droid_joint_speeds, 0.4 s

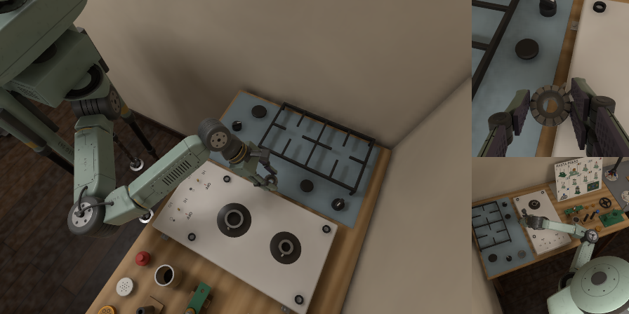R joints 60 87 -74 119 -116 80 51, 798 8 98, 64 8 -77, 13 -99 0, 42. Torso joints 602. Base. Camera 835 -303 835, -19 41 -89, 92 39 -2

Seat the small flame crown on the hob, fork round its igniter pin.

[-0.13, 0.08, -0.07, -0.26, -0.21, 0.25, 0.52, 0.70, 0.000, 0.000, 0.000, 0.000]
